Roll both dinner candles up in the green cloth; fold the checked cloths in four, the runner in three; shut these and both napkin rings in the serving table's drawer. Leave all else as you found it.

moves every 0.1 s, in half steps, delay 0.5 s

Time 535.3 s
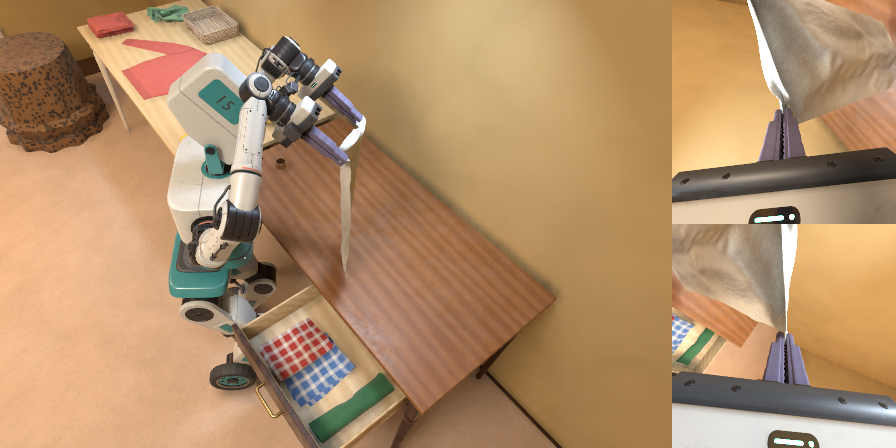C550 R508687457576562480560421484002e449683406 L521694508575562475440579515002e458695585

R500500500 B500500424
B500500428
B500500433
B500500439
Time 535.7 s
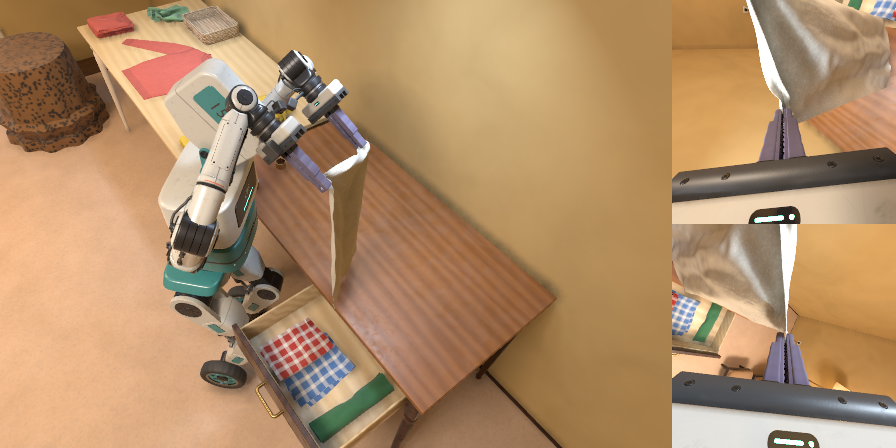C550 R495687430568562461553421469002e421683396 L521694475565562456446579531002e483695564

B500500446
B500500454
R501500502 B500500463
L501500502 B500500473
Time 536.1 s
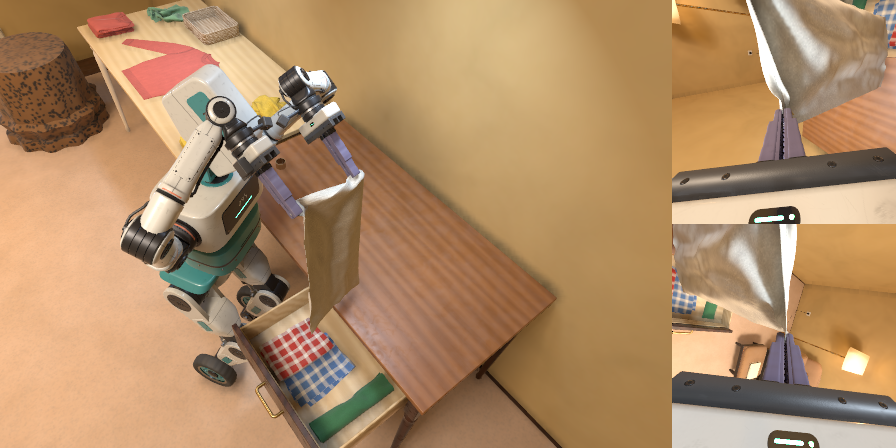C550 R478687411558562446545421458002e399683394 L514694449554562443454579542002e496695545

B500500483
R501500502 L502500503 B500500492
hold
hold
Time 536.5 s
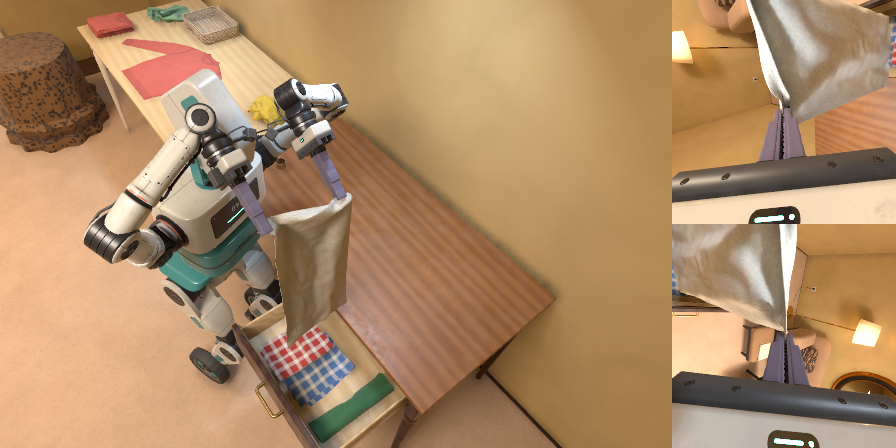C550 R465687401550562439538421452002e387683395 L506694434545562436461579548002e501695533

hold
R500500500
hold
hold
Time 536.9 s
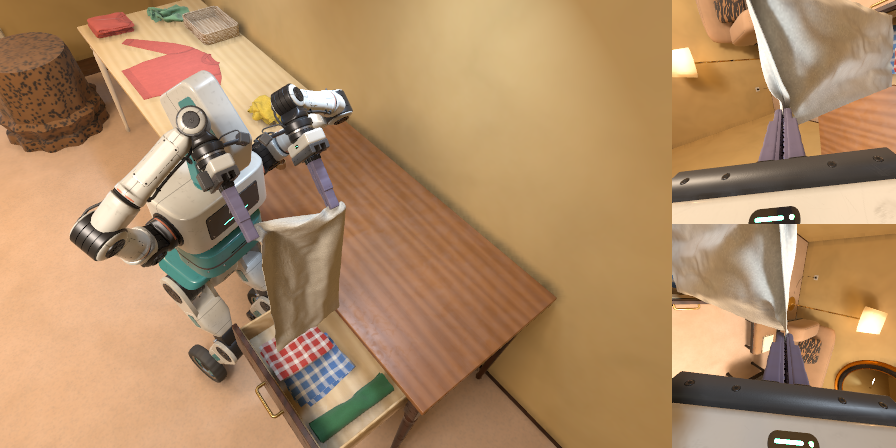C550 R460687397546562436536421450002e382683396 L502694428541562433464579550002e504695527

hold
hold
hold
hold
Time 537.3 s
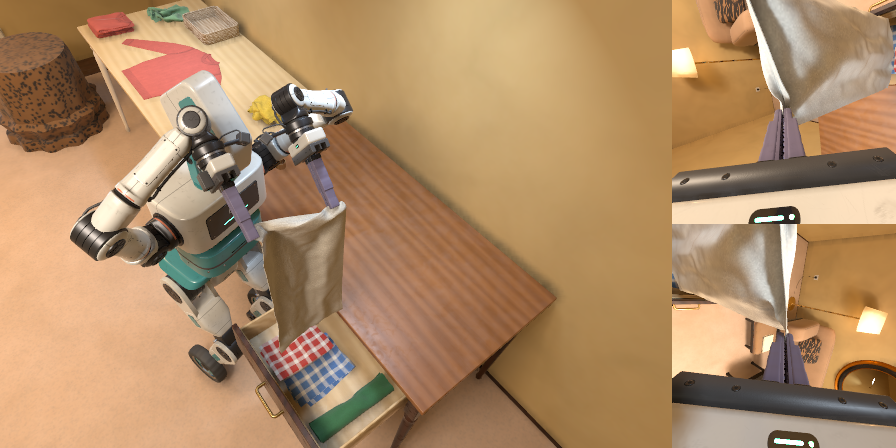C550 R460687398546562436536421450002e382683396 L503694428541562433464579550002e504695528

hold
hold
hold
hold
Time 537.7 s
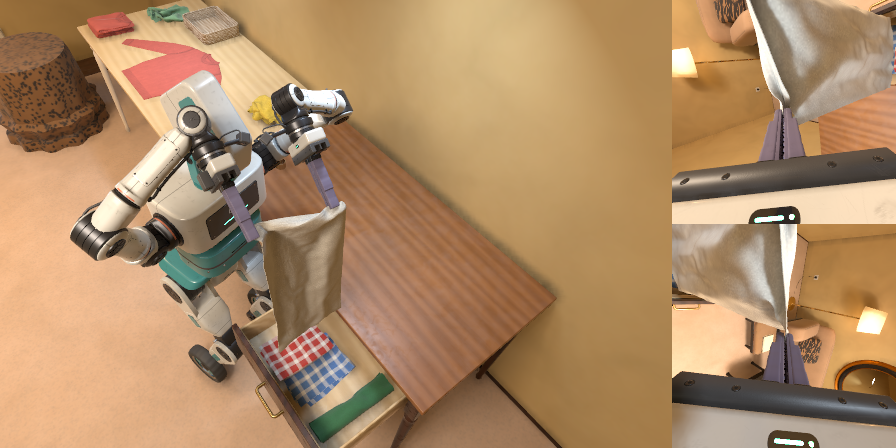C550 R460687398546562436536421450002e382683396 L503694428541562433464579550002e504695528

hold
hold
R495514506506500505500 L493516508506500505500
R487530512513498510500e494500499 L486534515514498509500
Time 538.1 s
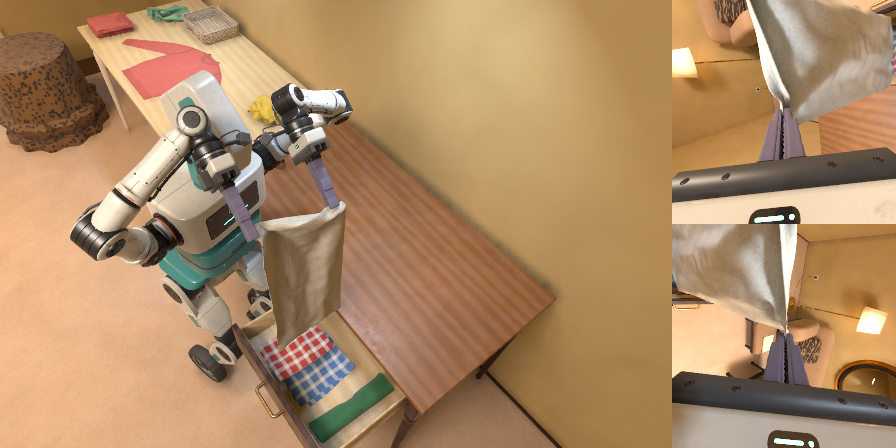C550 R460687398546562436536421450002e382683396 L503694428541562433464579550002e504695528

R485536516517498512500e487498502 L483540518518498511500
R485534516517498512500e490500500 L480540517517500512500
R485534516517498512500 L482538519516500511500
R485534516516498511500 L484538519516498511500
R486534518516498511500 L484538519517498512500
